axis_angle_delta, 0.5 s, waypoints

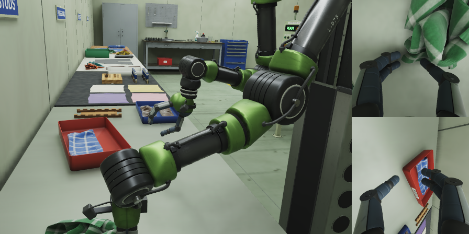R 438 -171 976, 71 -7 -70, 69 -6 72, 46, tips 0 -32 146, 12 31 147, -12 31 147. L 580 278 844, 0 -3 -100, -5 -100 3, 41, tips 0 29 146, 12 -29 147, -12 -29 147. Base. Camera 618 836 1316, -22 -93 -29, -97 22 4

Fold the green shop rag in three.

right position: 0.0 0.0 0.0; gripper: 4.6; thumb: 0.0 0.0 0.0; index: 0.0 0.0 0.0; middle: 0.0 0.0 0.0
left position: 0.0 0.0 -0.4; gripper: 4.1; thumb: 0.0 0.0 0.0; index: 0.0 0.0 0.0; middle: 0.0 0.0 0.0
base: 0.0 0.0 0.0
